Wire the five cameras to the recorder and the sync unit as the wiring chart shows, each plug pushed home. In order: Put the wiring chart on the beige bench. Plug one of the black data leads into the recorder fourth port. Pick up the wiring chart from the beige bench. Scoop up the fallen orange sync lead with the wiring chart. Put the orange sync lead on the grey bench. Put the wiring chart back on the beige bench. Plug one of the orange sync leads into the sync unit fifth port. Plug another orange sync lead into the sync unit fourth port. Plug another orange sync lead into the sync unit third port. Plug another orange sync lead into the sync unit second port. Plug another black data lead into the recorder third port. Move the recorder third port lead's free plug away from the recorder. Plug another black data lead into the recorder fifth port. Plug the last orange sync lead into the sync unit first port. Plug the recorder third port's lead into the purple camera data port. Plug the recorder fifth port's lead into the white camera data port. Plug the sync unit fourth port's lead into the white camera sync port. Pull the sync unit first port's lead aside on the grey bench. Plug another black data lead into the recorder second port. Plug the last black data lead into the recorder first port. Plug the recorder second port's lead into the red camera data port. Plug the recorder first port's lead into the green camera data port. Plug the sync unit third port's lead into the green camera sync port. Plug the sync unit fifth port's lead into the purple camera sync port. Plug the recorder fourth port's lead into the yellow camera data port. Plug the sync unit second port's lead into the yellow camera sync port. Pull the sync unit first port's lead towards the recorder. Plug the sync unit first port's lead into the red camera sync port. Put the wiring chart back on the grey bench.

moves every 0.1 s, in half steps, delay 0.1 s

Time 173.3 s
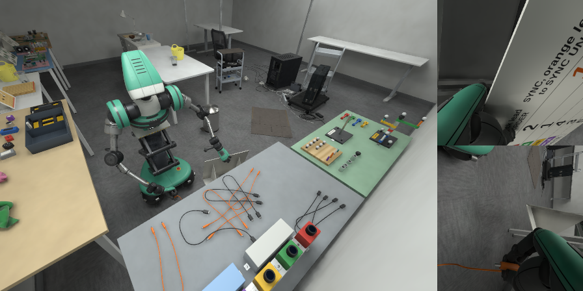C542 R423823444552576460550511586000t515542623i524549625m505549623r490543556l478541551e325735469 L524782512539585535461481590000t506464623i521453624m503451623r488452622l473452608e472722596

R498456503e512446511 L499456502e488458493
R499458502e514448511 L499458502e486458495
R499466502500500503500e522450514 L497466500e486462492
R496480502e524460515 L497478500e484470491
Re514478508
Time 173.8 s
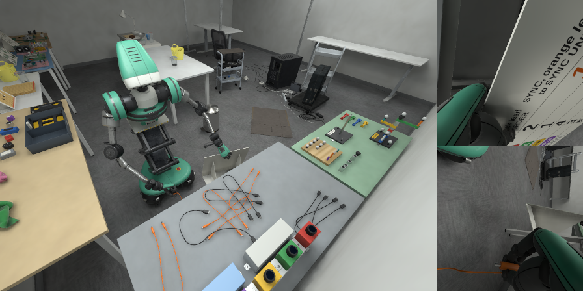C542 R422813444551576460550511586000t515542623i524549625m505549623r490543556l478541551e329722473 L524773512538585535462480590000t506464623i521453624m503451623r488452622l473452608e468712595

R498500503 L499498502
L500500500503500500500
L501494498
hold
hold
